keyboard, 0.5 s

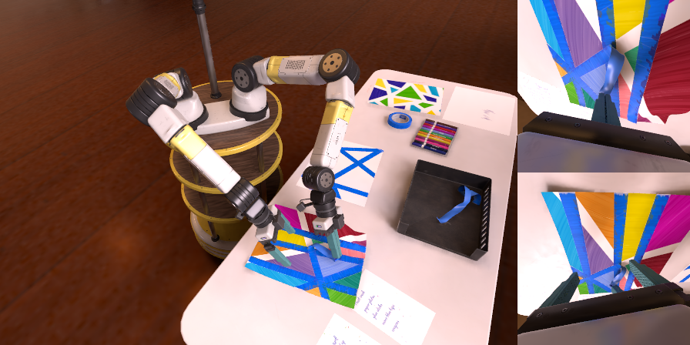R 34 856 523, 49 87 -11, 18 2 98, 110. L 188 889 510, 22 85 -47, 61 26 75, 1. Camera 929, -5 70 71, 100 7 0

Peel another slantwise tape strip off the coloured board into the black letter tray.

R> d3 f49 s20 i1 q5 L> a1 x1
